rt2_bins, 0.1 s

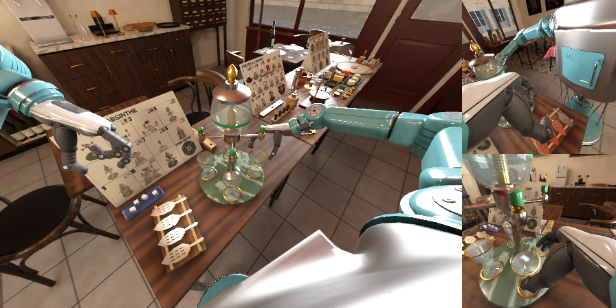R 465 -328 134, -21 62 -76, 94 33 0, 77, tips 15 1 124, 24 92 126, 7 92 125. L 420 105 328, -46 13 -88, 26 97 1, 34, tips 15 -13 111, 16 -81 111, 6 -43 74. Base. Camera 149 -36 573, 60 -30 -74, -45 -89 0

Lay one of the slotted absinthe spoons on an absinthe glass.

0 128 128 129 128 128 128 51 128 128 128 128 128 128 128 128 128 128 128 128 128 128 128 164 128 128 128 128 128 128 128 128 128 128 128 128
